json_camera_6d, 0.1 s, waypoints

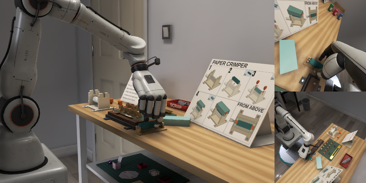R 54 113 1220, -9 95 31, 54 31 -78, 23, tips 22 35 177, 22 98 178, 9 62 106, -14 57 94, -30 56 85. Camera 365, -1 -99 -17
{"arm": {"position": [0.054, 0.113, 1.220], "rotation": [0.838, -0.101, 0.537, 0.539, 0.308, -0.784], "gripper": 0.023, "thumb": [0.022, 0.035, 0.177], "index": [0.022, 0.098, 0.178], "middle": [0.009, 0.062, 0.106], "ring": [-0.014, 0.057, 0.094], "little": [-0.030, 0.056, 0.085]}}

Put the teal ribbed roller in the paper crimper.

{"arm": {"position": [0.055, 0.120, 1.223], "rotation": [0.838, -0.103, 0.536, 0.540, 0.306, -0.784], "gripper": 0.014, "thumb": [0.022, 0.041, 0.177], "index": [0.022, 0.089, 0.178], "middle": [0.008, 0.062, 0.105], "ring": [-0.014, 0.057, 0.094], "little": [-0.030, 0.056, 0.085]}}
